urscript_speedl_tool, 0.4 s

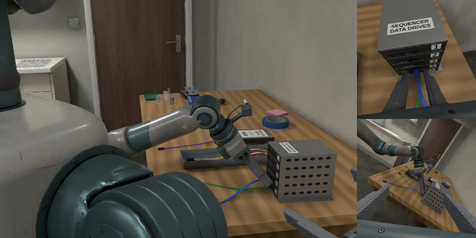R 234 295 505, -27 20 94, 88 -35 32, 128. L 230 455 885, 63 77 5, 8 0 -100, 33. Camera 496, -1 30 95, 100 2 0

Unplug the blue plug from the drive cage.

speedl(in_tool([0.000, 0.000, -0.001, 0.00, 0.00, 0.00]), a=5) # right
rq_move(0) # right
speedl(in_tool([0.000, 0.000, 0.000, 0.00, 0.00, 0.00]), a=5) # left
rq_move(254) # left
